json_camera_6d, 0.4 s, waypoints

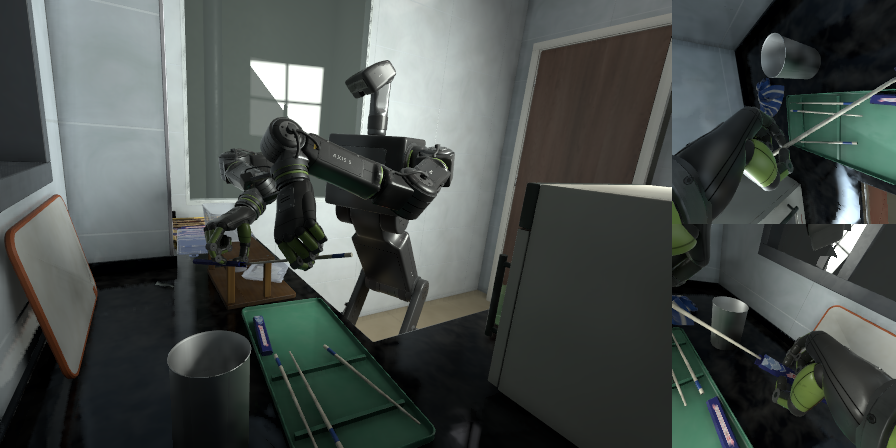R -217 86 673, 1 98 -21, -53 -17 -83, 8, tips 17 30 107, 18 62 108, 6 45 62, -11 42 56, -22 41 51. L -33 68 574, 52 79 33, 26 -51 82, 0, tips 17 -37 106, 19 -53 108, 7 -45 63, -10 -43 56, -22 -42 51. Base. Camera 1214, 7 -97 -23
{"right": {"position": [-0.217, 0.086, 0.673], "rotation": [0.849, -0.114, -0.517, -0.529, -0.173, -0.831], "gripper": 0.008, "thumb": [0.017, 0.030, 0.107], "index": [0.018, 0.062, 0.108], "middle": [0.006, 0.045, 0.062], "ring": [-0.011, 0.042, 0.056], "little": [-0.022, 0.041, 0.051]}, "left": {"position": [-0.033, 0.068, 0.574], "rotation": [-0.814, 0.339, 0.471, 0.262, -0.509, 0.820], "gripper": 0.000, "thumb": [0.017, -0.037, 0.106], "index": [0.019, -0.053, 0.108], "middle": [0.007, -0.045, 0.063], "ring": [-0.010, -0.043, 0.056], "little": [-0.022, -0.042, 0.051]}, "base": [0.000, 0.000, 0.000]}

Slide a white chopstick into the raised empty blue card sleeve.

{"right": {"position": [-0.217, 0.086, 0.673], "rotation": [0.842, -0.120, -0.525, -0.539, -0.172, -0.825], "gripper": 0.000, "thumb": [0.017, 0.036, 0.104], "index": [0.019, 0.056, 0.105], "middle": [0.006, 0.044, 0.063], "ring": [-0.010, 0.042, 0.056], "little": [-0.021, 0.040, 0.052]}, "left": {"position": [-0.058, 0.072, 0.590], "rotation": [-0.810, 0.326, 0.488, 0.282, -0.513, 0.811], "gripper": 0.000, "thumb": [0.019, -0.042, 0.103], "index": [0.020, -0.048, 0.104], "middle": [0.007, -0.045, 0.063], "ring": [-0.010, -0.043, 0.056], "little": [-0.021, -0.041, 0.052]}, "base": [0.000, 0.000, 0.000]}
